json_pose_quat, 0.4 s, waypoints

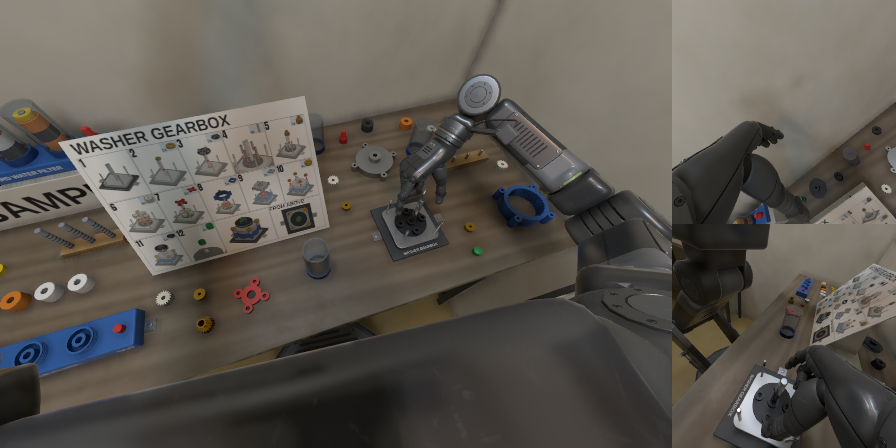R 340 -263 100, -36 -3 -93, -10 100 0, 58, tips 15 -3 124, 15 96 125, 6 44 71, -10 40 62, -22 40 56. L 568 24 530, 0 0 -100, -100 0 0, 96, tips 15 12 123, 21 -106 124, 4 -106 125, -13 -107 122, -28 -104 102. Base. Head -12 59. Camera 72 -16 565, 48 -11 -87, -21 -98 0
{"right": {"position": [0.340, -0.263, 0.100], "rotation": [0.183, 0.047, -0.982, 0.007], "gripper": 0.058, "thumb": [0.015, -0.003, 0.124], "index": [0.015, 0.096, 0.125], "middle": [0.006, 0.044, 0.071], "ring": [-0.010, 0.040, 0.062], "little": [-0.022, 0.040, 0.056]}, "left": {"position": [0.568, 0.024, 0.530], "rotation": [0.001, -0.707, 0.708, 0.002], "gripper": 0.096, "thumb": [0.015, 0.012, 0.123], "index": [0.021, -0.106, 0.124], "middle": [0.004, -0.106, 0.125], "ring": [-0.013, -0.107, 0.122], "little": [-0.028, -0.104, 0.102]}, "base": [0.000, 0.000, 0.000], "head": [-0.208, 1.027]}

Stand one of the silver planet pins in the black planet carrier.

{"right": {"position": [0.340, -0.263, 0.125], "rotation": [0.183, 0.051, -0.982, 0.009], "index": [0.015, 0.095, 0.125], "middle": [0.007, 0.043, 0.074], "ring": [-0.010, 0.040, 0.066], "little": [-0.021, 0.039, 0.059]}, "left": {"rotation": [0.000, -0.707, 0.707, 0.001]}, "base": [-0.001, 0.000, 0.000], "head": [-0.207, 1.023]}
